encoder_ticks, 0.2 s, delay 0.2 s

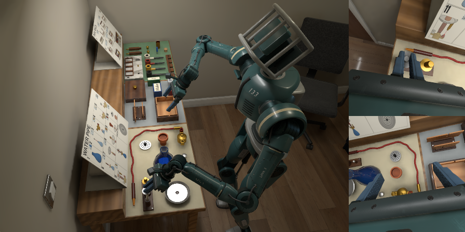R joints 70 61 -77 132 46 -79 -110, 454 -209 247, 59 4 -81, 5 -100 -1, 110. L joints 35 35 -39 97 24 -70 -141, 598 238 154, 66 1 -75, 1 -100 0, 12. Torso joints 481. Base. Camera 563 926 1291, -9 -70 -71, -99 13 0
2842,2741,1175,3549,2576,1152,791,110,2451,2452,1606,3148,2317,1251,439,12,481,0,0,2048

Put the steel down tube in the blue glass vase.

2842,2742,1175,3549,2577,1152,791,110,2500,2460,1633,3208,2360,1153,427,0,481,0,0,2048
